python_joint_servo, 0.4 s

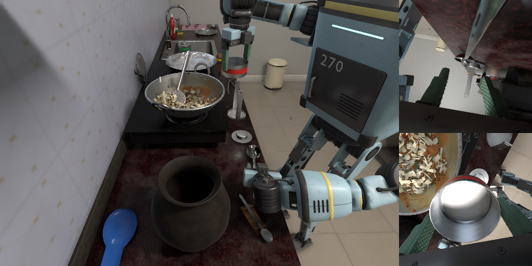R joints 109 45 -82 112 -78 100 -35, 400 -194 1155, 0 1 -100, -97 -25 -1, 93. L joints 59 23 -66 59 -61 81 -102, 425 58 866, -45 -77 -45, 86 -51 0, 50. Torso joints 510. Base. Camera 814 475 1453, -29 -73 -62, -92 38 -1
right.servo_j([1.906, 0.782, -1.435, 1.959, -1.361, 1.753, -0.617])
right.gripper.move(0.093)
left.servo_j([1.021, 0.402, -1.157, 1.036, -1.057, 1.421, -1.775])
left.gripper.move(0.050)
torso.move(0.510)
base.move(0.000, 0.000, 0.000)

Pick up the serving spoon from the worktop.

right.gripper.move(0.087)
left.servo_j([0.997, 0.330, -1.171, 0.881, -1.084, 1.420, -1.885])
left.gripper.move(0.030)
